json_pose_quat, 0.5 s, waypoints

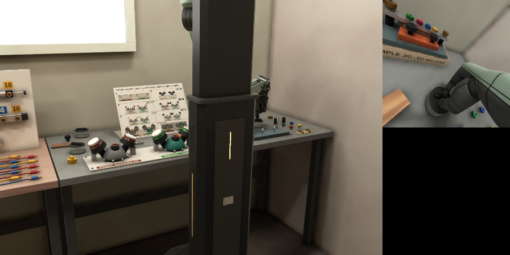R 420 -580 51, 0 0 -100, 78 -63 1, 2, tips 19 39 149, 22 67 151, 8 52 89, -14 49 80. Base. Camera -1236 687 568, 86 -43 -27, -44 -90 0
{"arm": {"position": [0.420, -0.580, 0.051], "rotation": [0.003, 0.902, 0.432, 0.000], "gripper": 0.002, "thumb": [0.019, 0.039, 0.149], "index": [0.022, 0.067, 0.151], "middle": [0.008, 0.052, 0.089], "ring": [-0.014, 0.049, 0.080]}, "base": [0.000, 0.000, 0.000]}

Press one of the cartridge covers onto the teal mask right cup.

{"arm": {"position": [0.420, -0.581, 0.081], "gripper": 0.000, "thumb": [0.020, 0.050, 0.146], "index": [0.023, 0.060, 0.148], "middle": [0.008, 0.052, 0.082], "ring": [-0.014, 0.049, 0.074]}, "base": [0.000, 0.000, -0.001]}
